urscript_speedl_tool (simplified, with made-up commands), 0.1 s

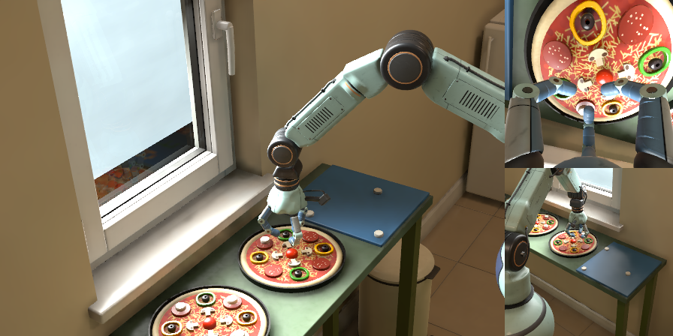R 35 1046 1473, -1 100 0, -64 0 -76, 39, tips 0 -28 133, 24 14 133, -24 13 133. Base. Camera 1097, -3 50 87, 100 5 0

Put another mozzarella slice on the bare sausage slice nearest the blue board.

speedl(in_tool([-0.076, -0.232, 0.001, -0.01, 0.01, 0.19]), a=5)
rq_move(186)
set_thumb([0.000, 0.010, 0.000])
set_index([0.000, 0.000, 0.000])
set_middle([0.000, 0.000, 0.000])
set_base([0.000, 0.000, 0.00])
